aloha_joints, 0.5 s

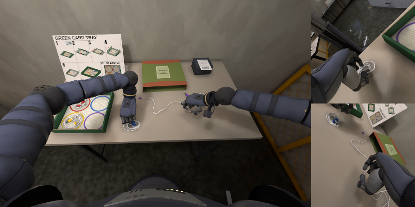R joints 69 57 -97 107 69 -33 4, 490 -181 877, 0 0 -100, 63 78 0, 6, tips 17 32 106, 18 62 108, 7 43 74, -10 40 66, -21 39 59. L joints 69 22 -94 70 99 -101 -140, 462 149 850, 0 0 -100, 99 -15 0, 6, tips 17 -32 106, 18 -62 108, 6 -44 74, -10 -40 66, -21 -39 60. Torso joints 759. Base. Head 0 54. Camera 123 -1 1460, 58 0 -81, 0 -100 0
[1.198, 0.392, -1.636, 1.222, 1.723, -1.760, -2.439, 0.06, 0.017, -0.032, 0.106, 0.018, -0.062, 0.108, 0.006, -0.044, 0.074, -0.010, -0.040, 0.066, -0.021, -0.039, 0.060, 1.200, 1.002, -1.699, 1.863, 1.198, -0.569, 0.065, 0.06, 0.017, 0.032, 0.106, 0.018, 0.062, 0.108, 0.007, 0.043, 0.074, -0.010, 0.040, 0.066, -0.021, 0.039, 0.059, 0.759, 0.000, 0.000, 0.000, 0.000, 0.948]

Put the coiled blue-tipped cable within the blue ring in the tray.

[1.090, 0.741, -1.452, 1.496, 1.889, -1.348, -1.661, 0.07, 0.017, -0.032, 0.106, 0.018, -0.062, 0.108, 0.006, -0.044, 0.074, -0.010, -0.040, 0.066, -0.021, -0.039, 0.059, 1.200, 1.002, -1.699, 1.863, 1.196, -0.569, 0.066, 0.07, 0.017, 0.032, 0.107, 0.018, 0.062, 0.108, 0.007, 0.043, 0.074, -0.010, 0.040, 0.066, -0.021, 0.039, 0.059, 0.759, 0.000, 0.000, 0.000, 0.001, 0.948]
